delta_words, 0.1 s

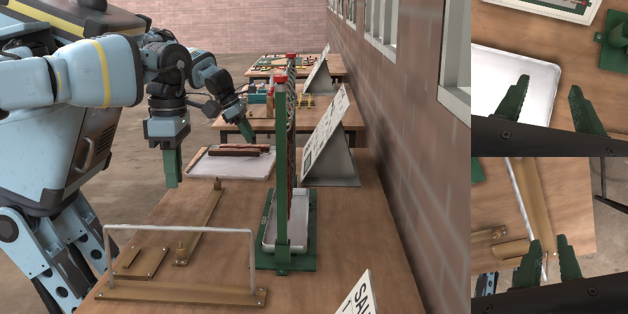R -123 304 887, 0 100 0, -15 0 -99, 20. L 33 431 1663, 47 88 -6, -17 2 -99, 51. Base. Camera 576, -1 29 96, 100 4 0

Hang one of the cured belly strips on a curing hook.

R right 0 L left 10 down 5 away 53 tipaway 2 cw 1 tipleft 9 B500500500
